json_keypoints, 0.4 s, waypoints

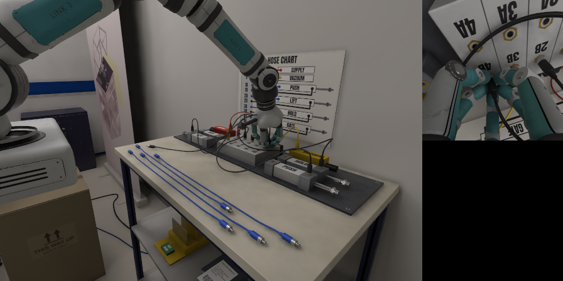R 773 -75 73, 37 13 -92, 86 31 39, 13, tips 0 -19 143, 15 -4 145, 8 10 144, -7 10 144, -14 -4 145. Base. Camera 130 -552 324, 59 75 -30, 79 -62 -1
{"arm": {"points": [728.0, -90.5, 183.2, 758.2, -80.2, 66.4, 787.1, -69.8, 79.5], "thumb": [0.0, -18.9, 142.9], "index": [14.6, -4.1, 145.3], "middle": [7.6, 10.5, 143.5], "ring": [-7.3, 9.9, 144.0], "little": [-13.8, -4.3, 144.7]}, "base": [0.0, 0.0, 0.000]}

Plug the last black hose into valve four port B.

{"arm": {"points": [728.6, -91.1, 213.6, 755.6, -81.5, 95.4, 790.0, -68.9, 111.0], "thumb": [0.0, -19.9, 145.1], "index": [18.8, -5.4, 146.1], "middle": [10.8, 14.7, 145.4], "ring": [-10.6, 14.1, 145.8], "little": [-19.2, -6.3, 145.9]}, "base": [-0.1, -0.2, 0.000]}
